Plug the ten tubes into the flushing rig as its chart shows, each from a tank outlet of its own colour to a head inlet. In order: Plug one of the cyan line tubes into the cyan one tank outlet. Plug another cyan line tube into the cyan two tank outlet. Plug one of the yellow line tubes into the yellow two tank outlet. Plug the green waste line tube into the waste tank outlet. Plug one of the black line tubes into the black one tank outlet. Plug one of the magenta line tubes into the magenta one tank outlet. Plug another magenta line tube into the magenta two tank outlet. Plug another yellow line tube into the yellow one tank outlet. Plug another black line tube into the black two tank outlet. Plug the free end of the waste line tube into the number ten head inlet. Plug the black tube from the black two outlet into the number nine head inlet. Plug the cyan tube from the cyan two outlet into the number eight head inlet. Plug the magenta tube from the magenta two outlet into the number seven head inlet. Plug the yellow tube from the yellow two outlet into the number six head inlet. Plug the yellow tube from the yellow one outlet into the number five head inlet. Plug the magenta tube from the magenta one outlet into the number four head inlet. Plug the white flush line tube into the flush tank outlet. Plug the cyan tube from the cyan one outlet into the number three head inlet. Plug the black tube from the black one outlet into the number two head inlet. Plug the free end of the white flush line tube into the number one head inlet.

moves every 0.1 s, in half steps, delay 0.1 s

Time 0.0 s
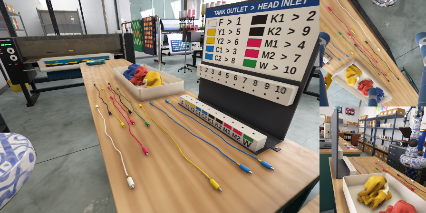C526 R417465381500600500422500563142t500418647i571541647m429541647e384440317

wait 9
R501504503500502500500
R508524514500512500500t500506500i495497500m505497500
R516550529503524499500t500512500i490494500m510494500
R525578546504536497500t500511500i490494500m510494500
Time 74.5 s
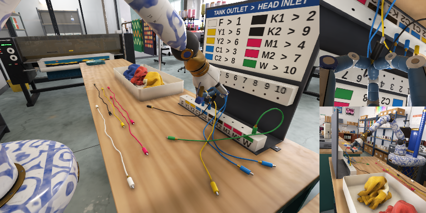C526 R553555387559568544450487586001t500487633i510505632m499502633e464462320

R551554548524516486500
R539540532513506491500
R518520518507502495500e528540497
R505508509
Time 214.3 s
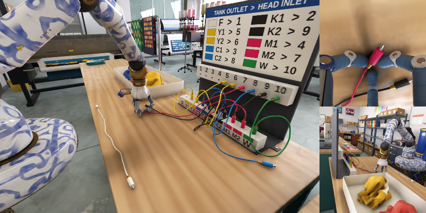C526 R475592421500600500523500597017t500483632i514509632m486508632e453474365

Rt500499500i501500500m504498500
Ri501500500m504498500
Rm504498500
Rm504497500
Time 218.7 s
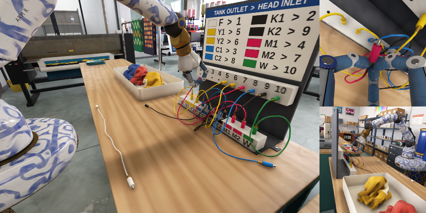C526 R540552408541589518550494414003t500487632i509505631m497503632e448465357

R566530539527546493500
R559526533517526494500
R546520525506510497500
R525510513
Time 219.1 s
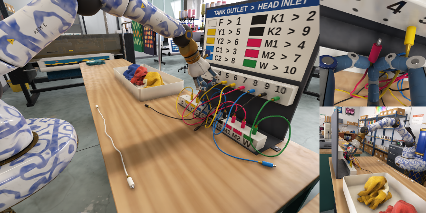C526 R553558415550585518524507403003t500487632i509505631m497503631e453476366

R508504505t500506497i495497497m506495496
Rt500505497i496497497m505496496
Ri496497498
Rm505496496
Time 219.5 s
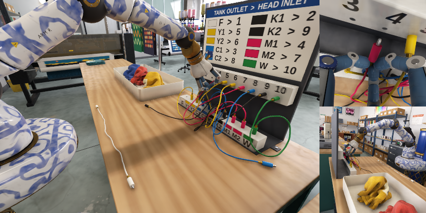C526 R555559416550585518524507403003t500486633i509505631m497503632e456480367

hold
R502500500
R510498501
R516498502
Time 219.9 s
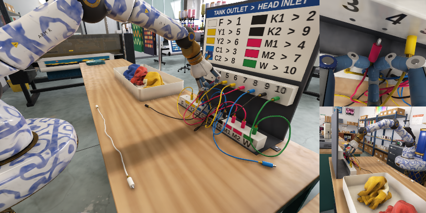C526 R555559416550585518524507403003t500486633i509505631m497503632e456480367

R518498504
R514498504
R510498505
R506496503502500496500
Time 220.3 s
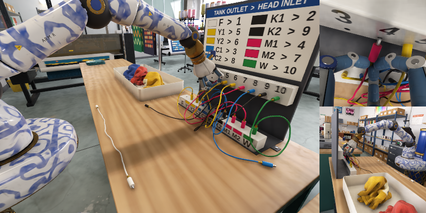C526 R559558417550585518524507403003t500486633i509505631m497503632e458484367

R502494500505500492500
R500488500506498487500t500506496i495497496m506495495
R500486500508498483500t500507496i494496496
R500484498510498481500m508494494
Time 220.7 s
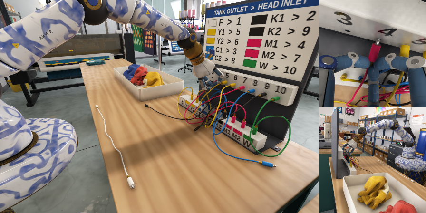C526 R559557417555581521526508404003t500487633i508506631m497503632e457482367

R500482498510498481500i494496496m508494494
R502484498510498483500
R504486500510500485500t500508495
R506488501507500487500
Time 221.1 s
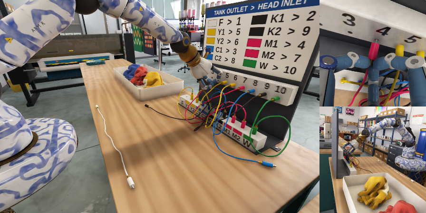C526 R558555417564572527528511405002t500486634i508505631m497503632e453475366

hold
R506494501
hold
hold
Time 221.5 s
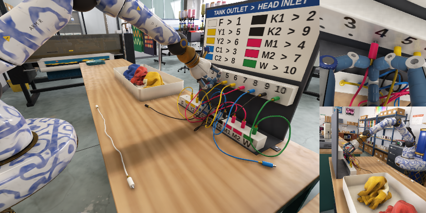C526 R559553417567568529529512405002t500486634i508505631m497503632e451474366

R510498501
R514498504
R515498506
R517496506
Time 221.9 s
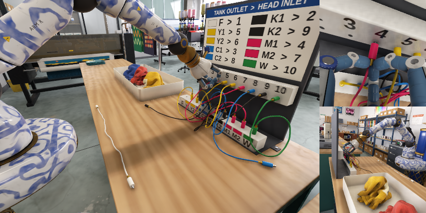C526 R559553417567568529529512405002t500486633i508505631m497503632e452474366

R519498506
R517496506
R517498506
Ri493495496
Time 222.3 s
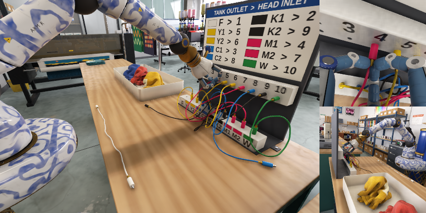C526 R560553418567568529529512405003t500487632i508506631m497504631e453475366

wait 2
R510498501t500506496i495496496m505494495
R502498498t500501499i500499499m497499499
R494496495t500495500i506503501m489504501
R487494493t500494500i508505502m486506501
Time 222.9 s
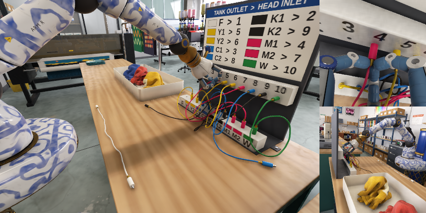C526 R560553417567568529529512405004t500486633i509505631m496504631e452475366

R475486489t500494500i507504502m486506501
R467474486498498500500t500497500m493504501
R444466480492490499500m497501501
R414468473484480500500
